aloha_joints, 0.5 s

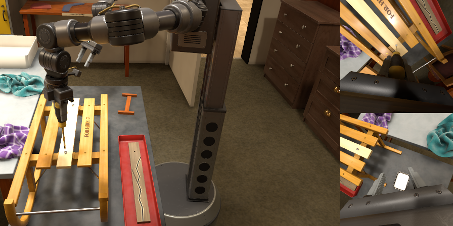R joints 83 26 -109 104 -36 -27 -70, 561 -61 1026, 40 41 -82, 72 -70 0, 62. L joints 105 60 -120 87 -74 8 159, 501 528 1094, 0 1 -100, -69 72 0, 29. Torso joints 916. Base. Camera 177 1481 1744, -4 -84 -54, -100 0 8
[1.835, 1.053, -2.099, 1.512, -1.283, 0.139, 2.780, 0.26, 1.441, 0.458, -1.906, 1.818, -0.629, -0.476, -1.229, 0.57, 0.916, 0.000, 0.000, 0.000]

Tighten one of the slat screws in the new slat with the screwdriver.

[1.809, 1.049, -2.113, 1.504, -1.245, 0.133, 2.593, 0.00, 1.441, 0.458, -1.906, 1.818, -0.629, -0.476, -1.229, 0.57, 0.916, 0.000, 0.000, 0.000]
